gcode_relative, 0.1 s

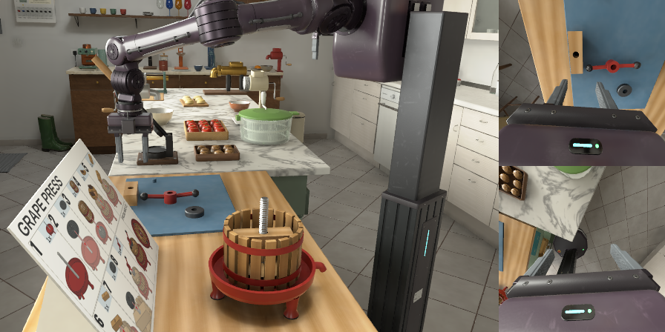R 422 -207 395, 0 0 -100, 0 -100 0, 110. L 387 613 146, 0 -1 -100, -58 -82 1, 55. Base. Camera -675 1121 500, 72 -63 -31, -65 -76 3

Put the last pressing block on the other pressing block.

T2 G91 G1 X12.3 Y-2.3 Z-11.6 A0.0 B-0.1 C1.8 S54.6
